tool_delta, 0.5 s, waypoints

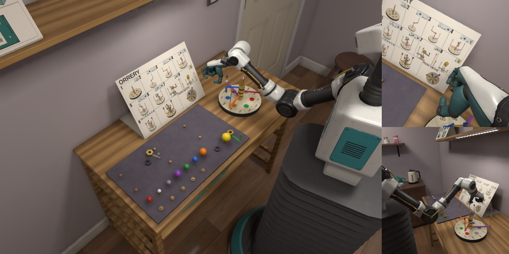R 99 959 1156, -16 97 -20, -78 0 63, 22, tips 17 21 107, 17 72 108, 6 44 74, -10 41 66, -21 39 60. Base. Camera 1902, 0 75 67, 100 0 0

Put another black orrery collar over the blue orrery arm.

R500500500t500500500i500500500m500500500r500500500l500500500 B507514555
